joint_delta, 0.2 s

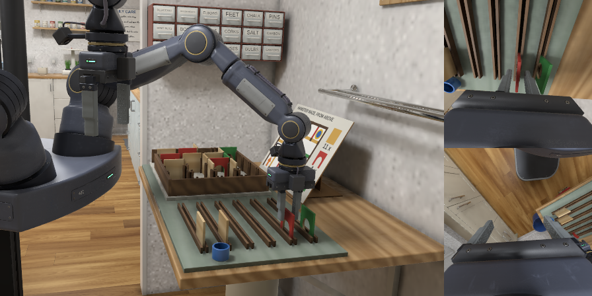R joints -14 -4 -4 118 -21 70 18, 321 -230 1124, 0 0 -100, 0 100 0, 110. L joints -11 71 -13 57 -10 54 -50, 625 131 855, 0 0 -100, 88 47 0, 27. Torso joints 586. Base. Camera 676 -943 1265, -20 95 -22, 98 22 4

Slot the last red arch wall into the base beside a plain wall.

L500500500500500500500473 B500500500
